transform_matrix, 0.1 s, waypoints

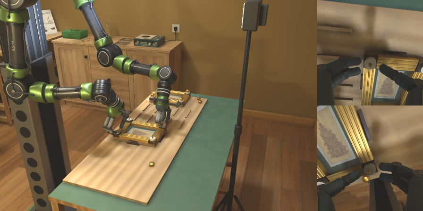R 376 -101 874, 0 0 -100, -36 -93 0, 35, tips 0 -27 129, 12 25 131, -12 25 130. L 562 8 873, 0 0 -100, -10 -99 0, 34, tips 0 26 130, 12 -25 131, -12 -25 131. Camera 888 -1212 1572, -25 87 -43, 96 27 -1
right matrix: 0.935 -0.355 -0.004 0.376 -0.355 -0.935 0.003 -0.101 -0.005 -0.001 -1.000 0.874; gripper: 0.035; thumb: 0.000 -0.027 0.129; index: 0.012 0.025 0.131; middle: -0.012 0.025 0.130
left matrix: 0.995 -0.100 0.002 0.562 -0.100 -0.995 0.000 0.008 0.002 -0.001 -1.000 0.873; gripper: 0.034; thumb: 0.000 0.026 0.130; index: 0.012 -0.025 0.131; middle: -0.012 -0.025 0.131

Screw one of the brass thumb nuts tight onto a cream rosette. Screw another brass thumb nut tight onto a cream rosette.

right matrix: 0.931 -0.365 0.001 0.374 -0.365 -0.931 0.000 -0.119 0.001 -0.001 -1.000 0.915; gripper: 0.041; thumb: 0.000 -0.030 0.129; index: 0.012 0.029 0.131; middle: -0.012 0.029 0.130
left matrix: 0.995 -0.100 0.001 0.564 -0.100 -0.995 0.001 0.024 0.001 -0.001 -1.000 0.914; gripper: 0.042; thumb: 0.000 0.030 0.130; index: 0.012 -0.029 0.131; middle: -0.012 -0.029 0.131
